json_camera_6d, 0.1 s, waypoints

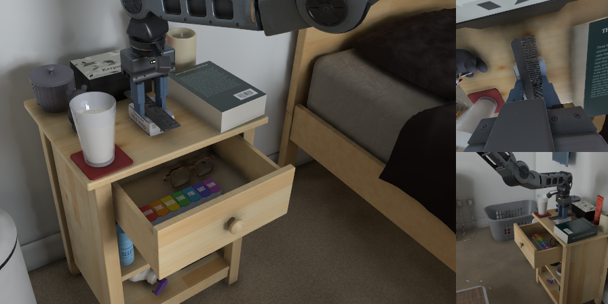R -161 -99 975, -6 80 60, 80 -32 51, 39. Camera 1138, 6 -80 -60
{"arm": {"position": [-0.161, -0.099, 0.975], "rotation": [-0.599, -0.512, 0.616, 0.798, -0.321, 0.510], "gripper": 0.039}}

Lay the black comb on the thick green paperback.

{"arm": {"position": [-0.160, -0.111, 0.966], "rotation": [-0.600, -0.512, 0.615, 0.798, -0.323, 0.509], "gripper": 0.034}}
